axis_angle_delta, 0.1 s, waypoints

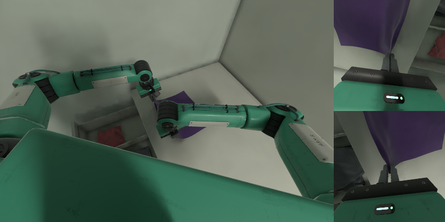R 379 54 876, 9 -10 -99, 61 -78 13, 9. L 559 206 874, 9 -11 -99, -61 78 -14, 2. Base. Head 14 57. Camera 123 19 1481, 52 13 -84, 24 -97 0

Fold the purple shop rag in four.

right position: -0.1 0.1 -0.1; gripper: 0.8
left position: 0.1 0.1 0.1; gripper: 0.0
base: 0.0 0.0 0.0
head: -0.7 -0.2
